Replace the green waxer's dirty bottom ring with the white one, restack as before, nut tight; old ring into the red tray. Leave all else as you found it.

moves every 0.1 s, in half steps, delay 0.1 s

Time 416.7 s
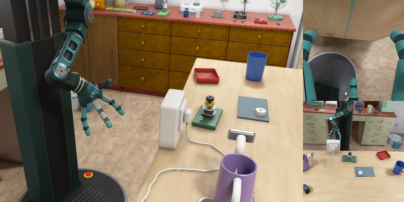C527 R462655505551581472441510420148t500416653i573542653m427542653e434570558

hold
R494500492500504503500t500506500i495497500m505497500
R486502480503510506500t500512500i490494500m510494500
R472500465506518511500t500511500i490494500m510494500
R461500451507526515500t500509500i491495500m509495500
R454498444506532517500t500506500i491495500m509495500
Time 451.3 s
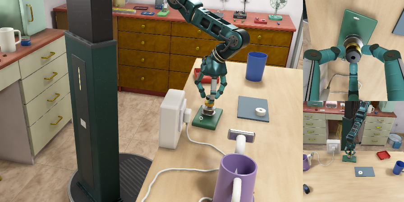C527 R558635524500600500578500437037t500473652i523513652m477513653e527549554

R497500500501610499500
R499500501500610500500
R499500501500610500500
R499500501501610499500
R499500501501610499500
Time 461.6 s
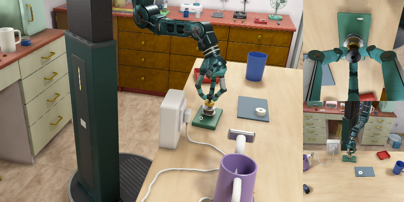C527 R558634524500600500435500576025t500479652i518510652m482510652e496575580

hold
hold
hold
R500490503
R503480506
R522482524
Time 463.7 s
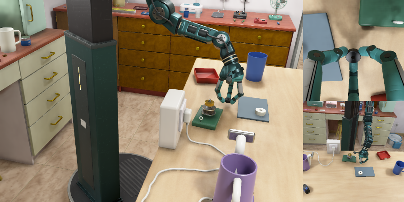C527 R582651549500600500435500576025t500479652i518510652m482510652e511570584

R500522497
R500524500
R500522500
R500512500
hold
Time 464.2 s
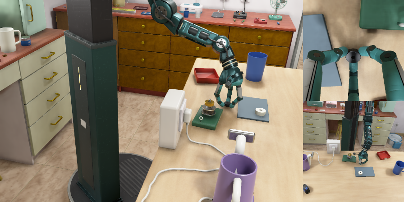C527 R582656549500600500435500576025t500479652i518510652m482510652e514569583

hold
Rt500504499i495497498m505496498
R500500500500502500500t500501499i498499499m502499499
Rt500499500i501500500m499500500
Rt500499500i501501500m499501500
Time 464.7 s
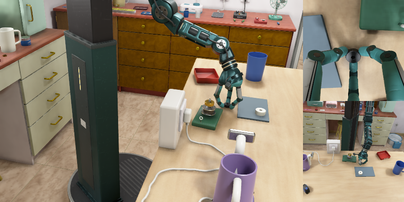C527 R582656549500600500435500576026t500478652i518510652m482511653e514569583

Rt500498500i502501500m498501500
Rt500498500i502501500m498501500
Rt500495500i505503500m495503500
hold
R500492500i504502500
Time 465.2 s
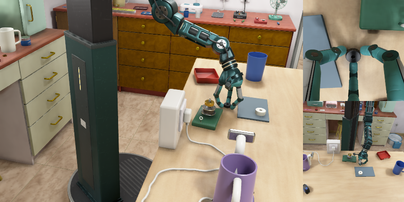C527 R582656549500600500435500576035t500474652i522513652m478513653e514569583

R500470500t500495501i505503501m495503500
R496448496
R486436486i503502500
R471434472500502500500
R457436456500506500500
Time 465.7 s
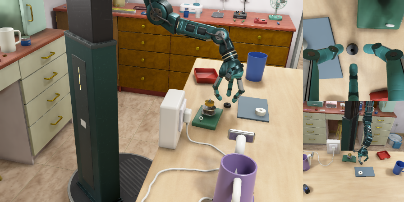C527 R580645547501600500435501576047t500468653i527516653m472516653e509571584

R447442443501506501500
R442452436501506501500
R439460433
R439470436499506501500
R445484442499506501500
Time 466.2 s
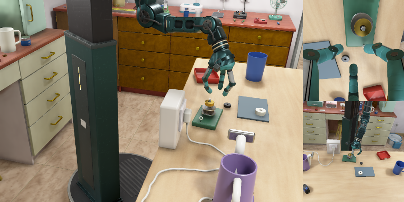C527 R565631531501600500439500579048t500468653i528516652m472516653e500574582

R461502460500504500500
R477510475500502500500
R490508490
hold
hold
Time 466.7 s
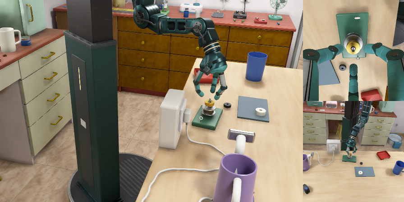C527 R557632524500600500441500581048t500468653i528516652m472516653e496575580

R501520501
R501538501t500504500i498499500m503498500
R501540501t500506500i493496500m505497500
R501532499t500506500i491495500
R500518500t500506500i496498500m505497500
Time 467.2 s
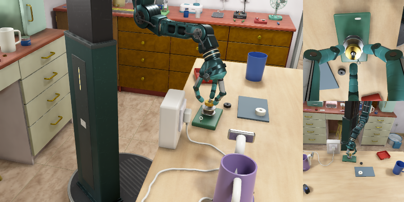C527 R558638524500600500441500581040t500473653i524514652m475514653e497575580

R500506500t500505500i496498500m505497500
Rt500503499i497499499m503498499
Rt500503498i495497498m504498498
hold
hold
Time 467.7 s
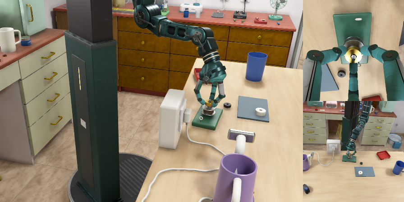C527 R558640524500600500441500581032t500476652i521512652m478513653e497574580

R500488500
R500474500
R500462500
R500458506
R505468532i495497498m504498498
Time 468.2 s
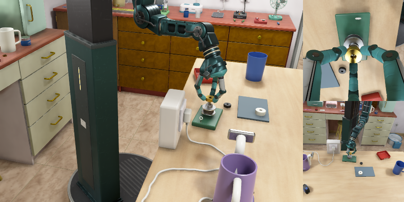C527 R558634524500600500441500581032t500476652i521512652m478513652e497575581

R510486562t500503499m505498498
R511510583m505498498
R512526592m504498499
R512538592
R511546586
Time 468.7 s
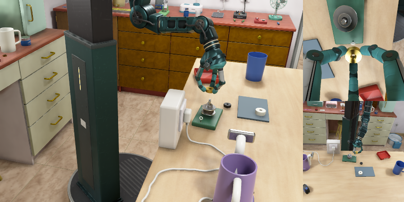C527 R560635542500600500441500581032t500476652i521512652m478513652e492576587

R511556575
R510560559
R505556538
R502544518
R502522507
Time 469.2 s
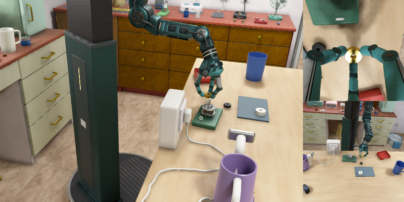C527 R562649558500600500442500581032t500476652i521512652m478513652e490577591

Rm505498498
hold
hold
R499512499
R499522499
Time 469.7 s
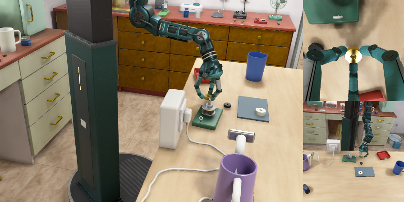C527 R563651558500600500441500581032t500476652i521512652m478512652e491577591

R500524497
R501520499
R500512500
hold
hold
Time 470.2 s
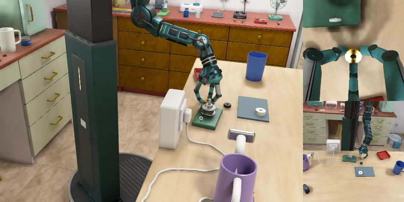C527 R563656558500600500441500581032t500476652i520512652m478512652e493576591

R499502501500502500500t500502499i497498499m502499499
Rt500501500i500500501m501500500
Rt500499500i501501500m499501500
Rt500498500i502501500m498501500
Rt500497500i503502500m498501500
Rt500497500i503502500m497502500
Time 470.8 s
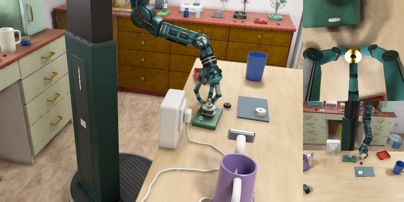C527 R563656558500600500442500582034t500475652i521512652m477513652e493576591

Rt500493500i507504500m494503500
R499496499t500495500
R499478499t500489500i511506500m490506500
R501456496t500489500i510506500m490506500
R498440484t500492500m493504500
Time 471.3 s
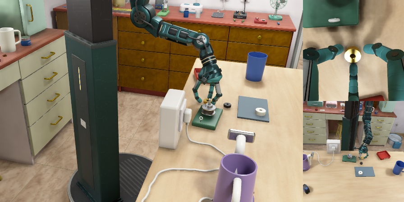C527 R562655558500600500442500582049t500467652i528516652m471517652e492577591

R497432466i503502500
R492434445
R490438427
R489448417
R490456412
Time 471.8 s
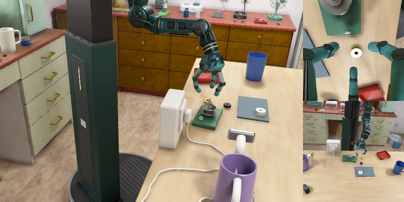C527 R561638547501600500442500582065t500459652i535520652m464521652e491577590

R489466411
R489476417
R489496439
R494508463
R497508483
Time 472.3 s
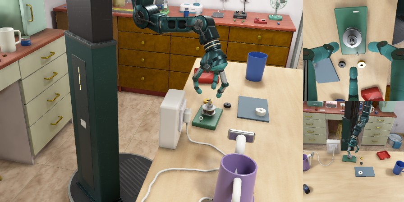C527 R558631526500600500442500582065t500459652i535520652m464521652e496575582

hold
hold
R501504501
R500518500
R500534500
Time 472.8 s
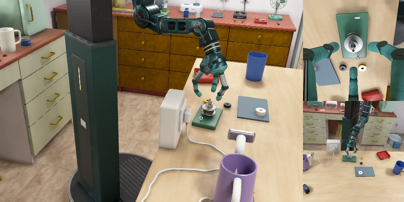C527 R558632524500600500442500582065t500459652i535520652m464521652e496575581

R500546500
R501550501t500502500i498499500m502499500
R500544500t500508500i494496500m507496500
R500532500t500511500i490495500m510494500
R500516500t500502500i497498500m503498500
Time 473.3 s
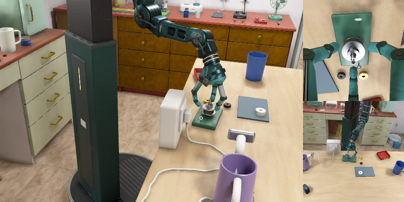C527 R558643524500600500442500582061t500462652i534519652m466520652e497574580

R500506500t500505498i492496498m507496498
Rt500505498i493496498m507496498
Rt500507499i492495498m508496498
hold
Rt500505499
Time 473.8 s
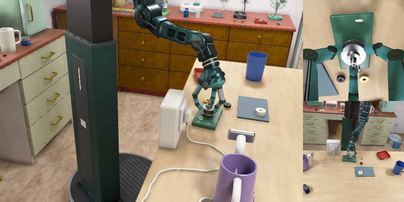C527 R558645524500600500442500582048t500468652i528516652m472516652e498574580

R499496501
R499480501
R500462500
R501448499
R501444504
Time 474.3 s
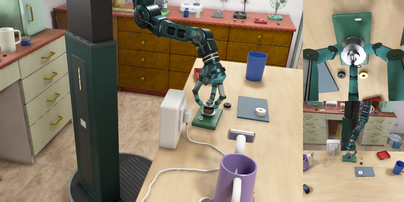C527 R558640524500600500442500582047t500468652i528516652m472516652e497574580

R505452530
R508470558
R511494580
R513514593
R514532595
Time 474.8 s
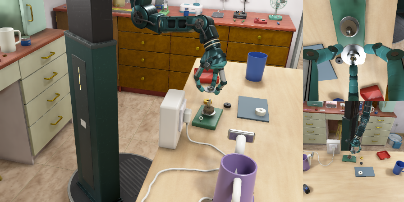C527 R560632537500600500442500582047t500468652i528516652m472516652e494576585

R513544587
R511556575
R510564562
R505556538
R502544518
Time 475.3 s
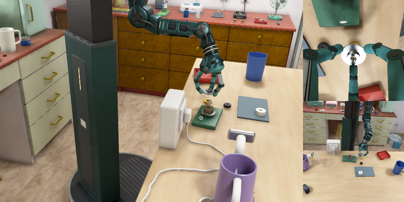C527 R563646557500600500442500582047t500468652i528516652m472516652e490577591

R500524506
hold
hold
hold
R500510500
R501522499
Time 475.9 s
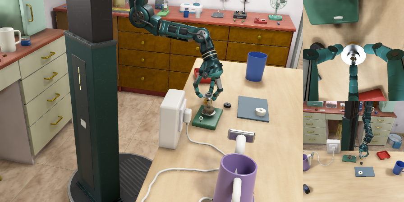C527 R563650558500600500442500582047t500468652i528516652m472516652e491577591

R501524499
R501520499
R500512500
hold
hold
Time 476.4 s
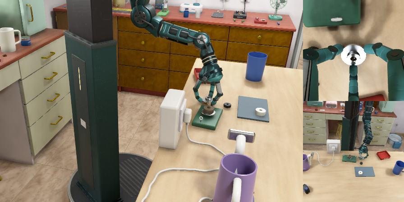C527 R563655558500600500442500582047t500468652i528516652m472516652e493576591

Rt500503499i497498499m503498499
R500502500500502500500t500501500i500500501m501500500
Rt500499500i501500500m499500500
Rt500498500i501501500m499501500
Rt500497500i502501499m498501500
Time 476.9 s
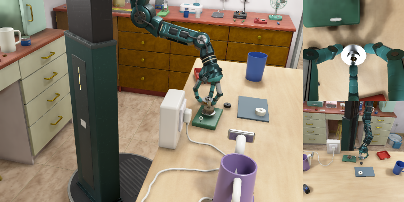C527 R563655558501600500443500582049t500467652i529517652m471516652e493576591

Rt500497500i502501500m497502500
Rt500495500i505503500m495503500
hold
R500488500t500497500
R500462500t500498500
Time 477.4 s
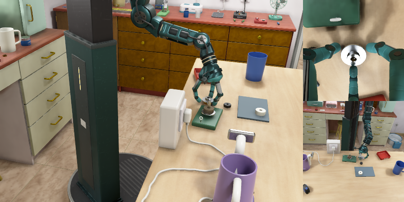C527 R563655558500600500443500582060t500462652i533519652m467519652e493576591

R497440494t500504500i496498500m504498500
R495436476
R494442455
R490450435
R489456422t500505499i494496499m506496499
